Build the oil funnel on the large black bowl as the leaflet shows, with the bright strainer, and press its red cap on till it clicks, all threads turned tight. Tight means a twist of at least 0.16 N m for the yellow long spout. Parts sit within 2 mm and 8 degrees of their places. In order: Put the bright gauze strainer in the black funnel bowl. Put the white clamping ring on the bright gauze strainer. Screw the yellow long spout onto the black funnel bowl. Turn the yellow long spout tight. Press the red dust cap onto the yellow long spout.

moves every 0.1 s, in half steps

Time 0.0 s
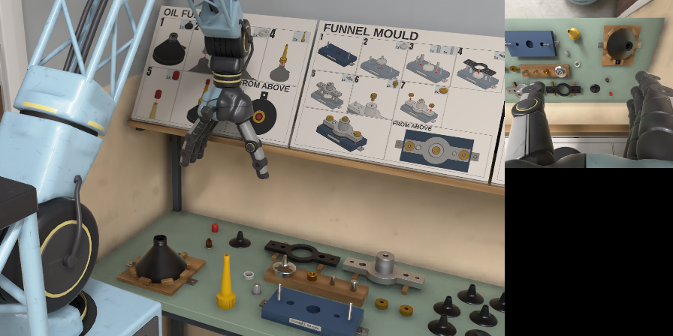C522 R487626570500600500411500546152t500408676i530590678m500590678r470590678e463492477

hold
R500506500
R500518500e500518500
R500536500e500536500
R500548500e501546502
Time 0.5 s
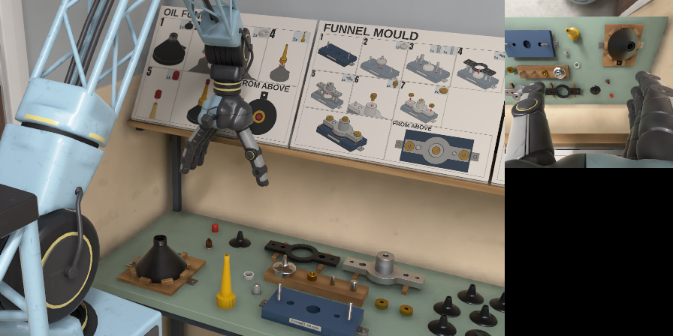C522 R487631570500600500411500546152t500408676i530590678m500590678r470590678e463496477

R500552500e501546504
R499546498e501544502
R499540498e499542498
R500530500e496538495
R500518500e498526494
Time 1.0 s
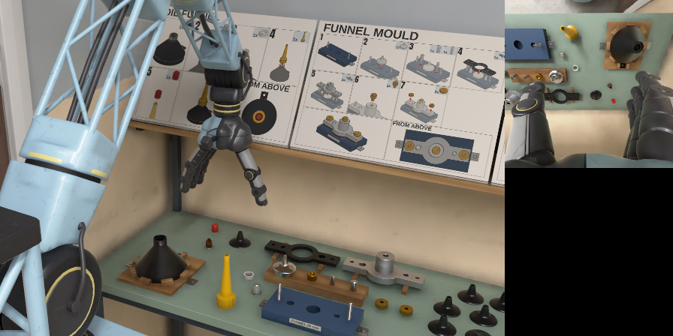C522 R487642570500600500411500546152t500408676i530590678m500590678r470590678e463507477

R500504500
hold
hold
hold
Rt500501499i500500499m500500499r500500499
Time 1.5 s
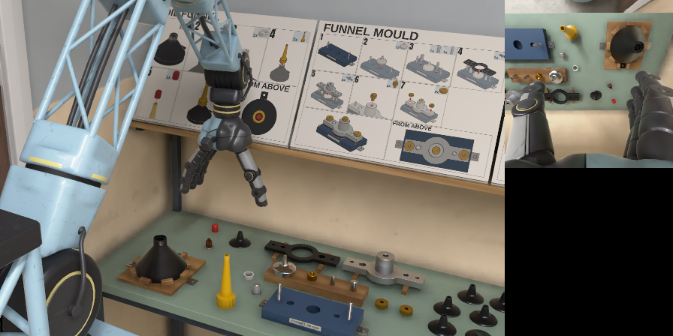C522 R487642570500600500411500546152t500408676i530590678m500590678r470590678e463509477

Rt500493496i500497500m500497500r500497500
Rt500511505i500486505m500486505r500486505
Rt500522508i500486505m500486505r500486505
Rt500522508i500486504m500486504r500486504
Rt500518505i500485503m500485503r500485503
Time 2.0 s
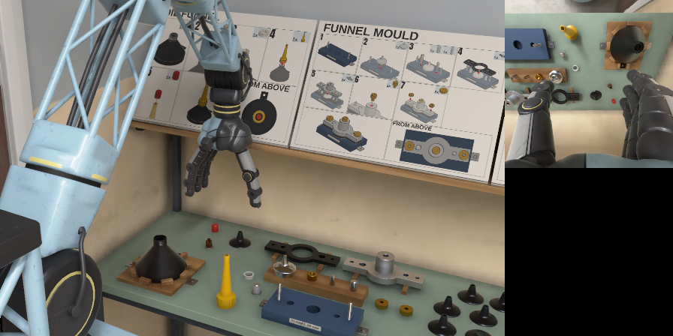C522 R487643570500600500411500546131t500422681i530576682m500576682r470576682e463509477

Rt500512503i500488502m500485503r500485503
Rt500511502i500489501m500485502r500485502
Rt500510502i500492501m500485502r500485502
Rt500508501i500493500m500485501r500485501
Rt500507500i500494499m500485500r500485500
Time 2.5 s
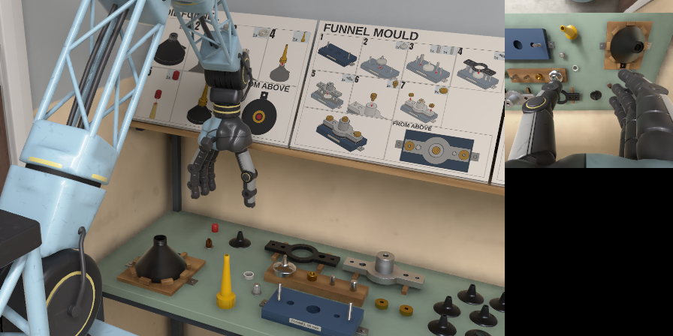C522 R487643570500600500411500546091t500438685i530560684m500552686r470552686e463509477

Rm500489500r500485500
Rt500506499i500495499m500491499r500485499
R502504496500502500500t500508499i500494499m500493499r500485499
R503508490501506502500t500509499i500494499r500486498
R502514483502512503500t500510499i500494499m500495499r500486498
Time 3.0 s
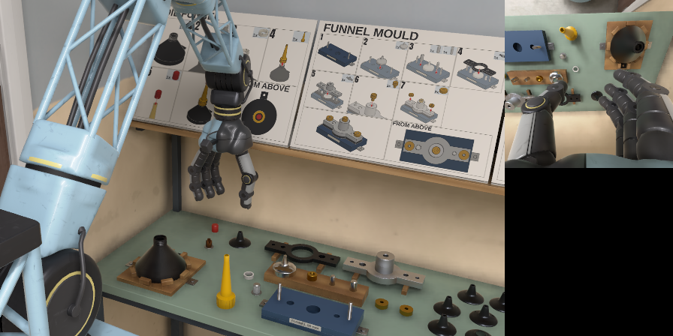C522 R487644568499600501413499549068t500448684i530551683m500540685r470530684e463508476

R504520479504518505500t500510498i500495499m500496498r500486497
R510532474505526506500t500509498i500495499m500496499r500486497
R517542469505534509500t500509497i500495498m500496498r500486496
R521548468504540512500t500509497i500496498m500496498r500486495
R523552472505544514500t500509497i500496498r500487495
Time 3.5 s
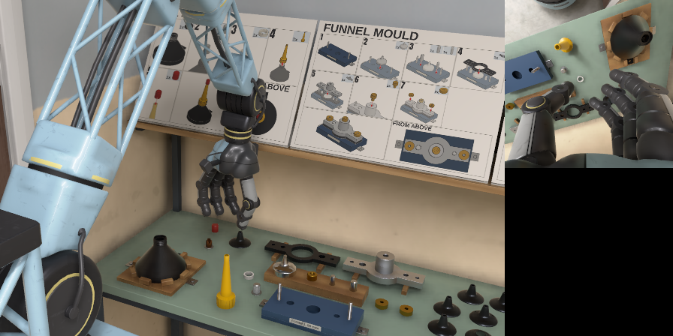C522 R490654561492600506432491572048t500462680i530544680m500533682r470510679e467509475

R529556475504546515500t500509496i500495498m500496498r500487494
R531558478502546516500t500508496i500495498m500496498r500487494
R531558481501546517500m500496498r500488494
R532556483499548518500m500496497r500488493
R533552484498548517500m500497498r500488493
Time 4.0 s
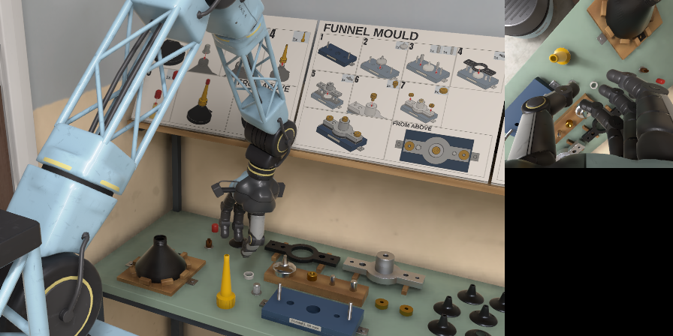C522 R499670556481597512472483595033t500471676i530539678m500527678r470491670e479515477

R533548487496546518500r500490493
R529542488496542518500r500493494
R527538489497536515500r500496495
R520534490499528511500r500497496
R514530492499520508500r500497496
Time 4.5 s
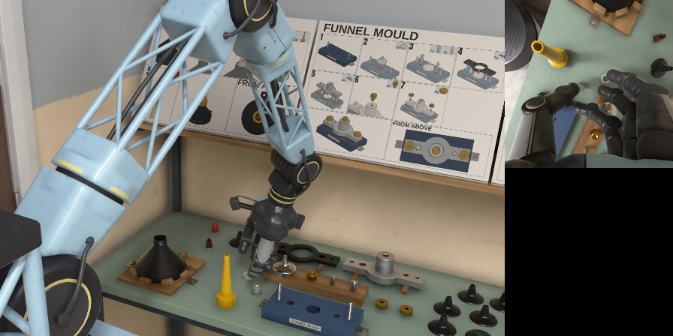C522 R505680553473595517508485599032t500471676i530539678m500526678r470482661e490523479

R506524495498510504500r500497496
R504516499498504501500r500498496
R500508500r500498496
Rr500498496
Rr500498496
Rr500498496
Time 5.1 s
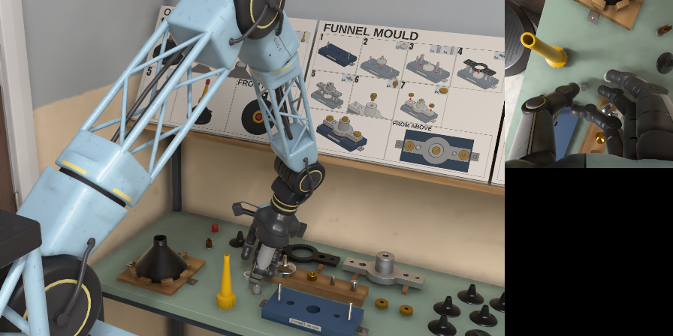C522 R506683553472594517511486598032t500471676i530539678m500526678r470478655e493526480

Rr500498496
Rr500499496
Rr500499496
Rr500499496
Rr500499496
R500504497r500499496
R501508494r500499496
R501510494r500499496
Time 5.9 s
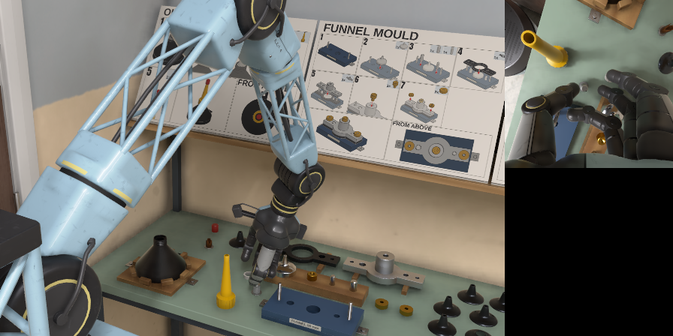C522 R506685552472595517511486598032t500471676i530539678m500526678r470475644e493526480

R500510497r500499496
R502510499r500499496
R502510499r500499496
R503510498r500499496
R502510499r500500496
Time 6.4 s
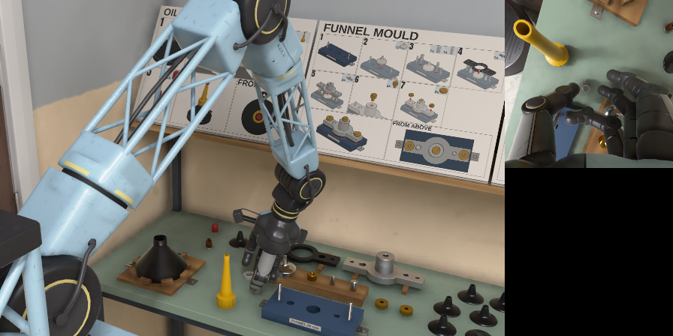C522 R507687552472595517511486598032t500471676i530539678m500526678r470474638e495528481

R502510499r500500496
R502510499r500500496
R502510499r500500496
R502510499r500500496
R503510500r500500496
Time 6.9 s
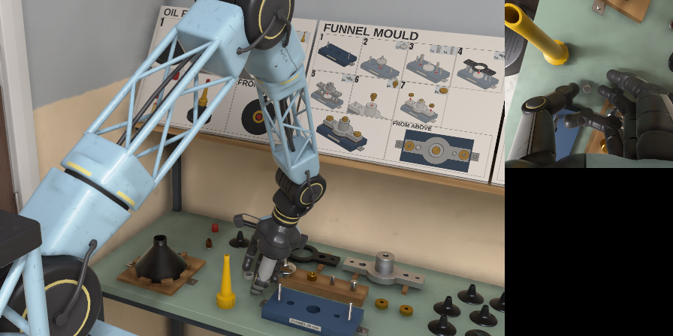C522 R507690552472594517511486598032t500471676i530539678m500526678r470473631e496529482

R501510502r500500496
R500512500r500500496e501506507
R500512500r500500496e501506507
R500512500r500500496e504506505
R500510500r500500496e505506504
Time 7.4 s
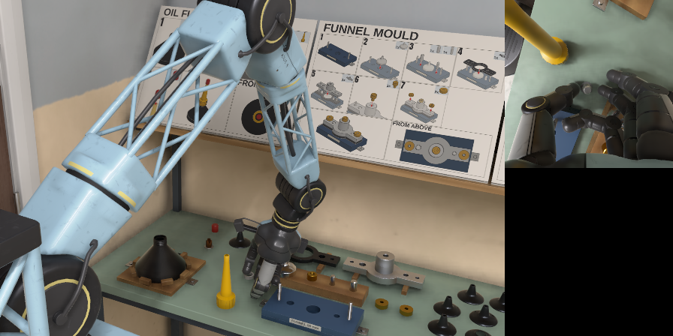C522 R507693552472595516511486598031t500472675i530539678m500526678r470474625e497531483

R500500500r500501496
Rr500501496
Rr500501496
Rt500499501r500501497
hold
Rr500500499
R500500500
R500498500
